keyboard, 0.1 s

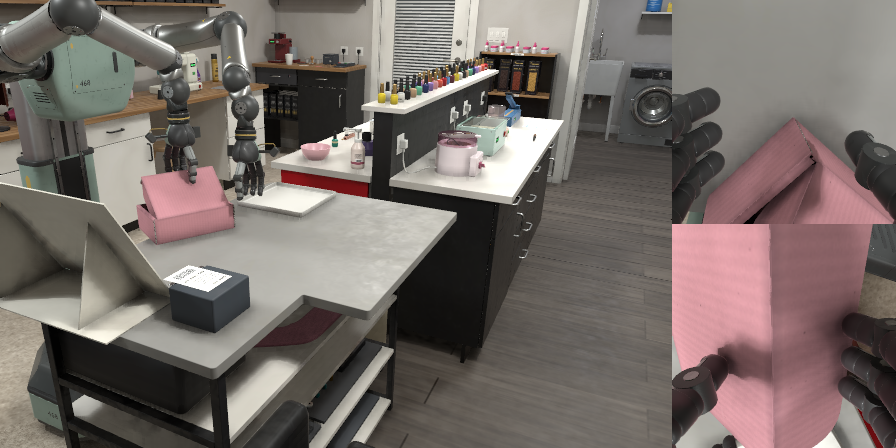R -424 443 1525, 3 100 -3, -64 4 76, 72, tips 0 -45 145, 23 44 146, 0 44 146, -23 43 147. L -249 487 1508, 0 98 -18, -22 -17 -96, 79, tips 0 49 145, 23 -47 147, 0 -47 147, -23 -47 147. Base. Camera 588, 0 36 93, 100 -1 0

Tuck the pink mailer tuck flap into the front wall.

L> a9 f11 s4
